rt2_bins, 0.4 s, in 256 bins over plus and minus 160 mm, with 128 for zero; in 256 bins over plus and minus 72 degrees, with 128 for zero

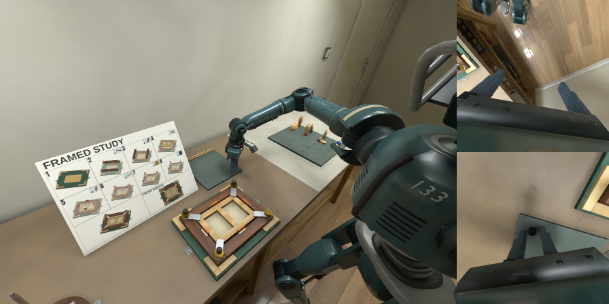R 396 -446 832, -1 -1 -100, 34 94 -1, 28. L 349 290 1056, 0 0 -100, 0 100 0, 110. Base. Camera 482 296 1432, -6 -82 -57, -100 3 6

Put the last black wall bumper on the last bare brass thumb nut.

0 128 128 124 128 128 128 189 128 128 128 128 128 128 0 128 128 128
